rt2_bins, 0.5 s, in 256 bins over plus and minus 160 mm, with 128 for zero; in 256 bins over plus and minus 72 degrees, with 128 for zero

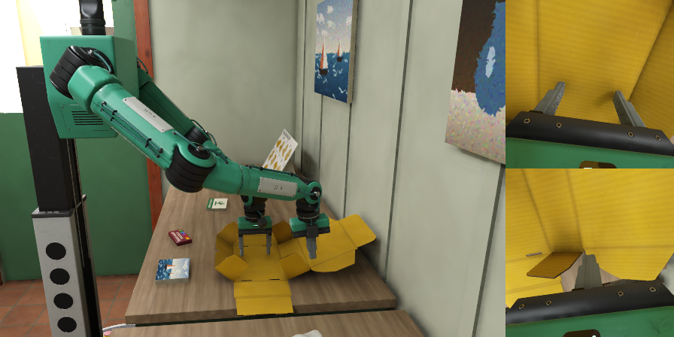R 710 -279 86, 12 0 -99, 99 0 12, 0. L 549 -125 26, 0 1 -100, -100 0 0, 80. Base. Camera 434 -1350 668, 9 96 -27, 100 -9 -1

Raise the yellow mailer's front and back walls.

0 95 127 134 128 116 126 255 130 127 115 128 128 127 69 128 128 128
